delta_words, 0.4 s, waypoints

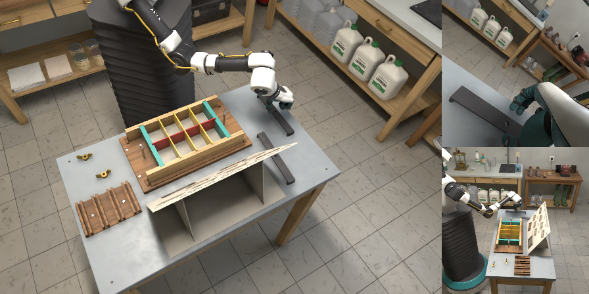R 247 925 812, 0 100 0, 88 0 47, 39, tips 14 20 124, 23 74 126, 7 74 125, -10 40 66, -21 39 59. Base. Camera 970, 3 83 56, 100 -4 0

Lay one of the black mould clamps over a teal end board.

R right 1 down 22 away 1 tipaway 0t500499500i500500500r500500500l500500500 B500500500
